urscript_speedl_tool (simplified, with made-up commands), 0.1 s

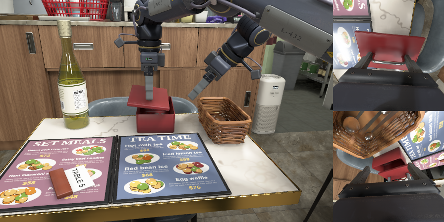R 103 217 702, -54 81 23, -40 0 -92, 110. L -48 229 722, 0 100 0, -5 0 100, 93. Camera 1163, 1 38 92, 100 -2 0

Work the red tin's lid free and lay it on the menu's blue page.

right: speedl(in_tool([0.036, -0.060, -0.084, 0.00, 0.00, 0.00]), a=5)
right: rq_move(0)
left: speedl(in_tool([-0.047, -0.220, 0.010, 0.00, 0.00, 0.00]), a=5)
left: rq_move(62)
